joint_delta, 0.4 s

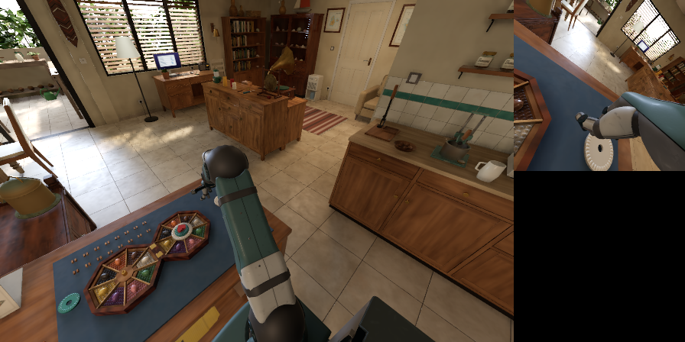R joints 19 43 92 11 -2, 665 -191 948, -7 0 -100, 95 -29 -6, 0, tips 56 46 116, 20 45 119, 5 40 64. Torso joints 685. Base. Camera 2 113 1650, 57 -55 -61, -70 -72 0

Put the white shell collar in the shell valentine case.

R556538464464517500t501500500i501501501m500500500 B500500500
